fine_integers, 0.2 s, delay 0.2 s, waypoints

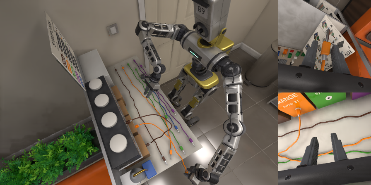R 480 6 1027, 58 13 -81, -2 -98 -18, 27. L 486 531 762, 31 -26 -92, 92 32 22, 28. Base. Camera 660 432 1821, -16 -50 -85, -88 47 -12
47952,551,102671,-28363,1120,-8995,2675,48627,53066,76232,16294,21896,-298,2844,0,0,0

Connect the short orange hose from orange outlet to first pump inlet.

47938,548,102620,-28363,1122,-8994,2675,48627,53079,76239,16319,21935,-204,9,7,-4,-6
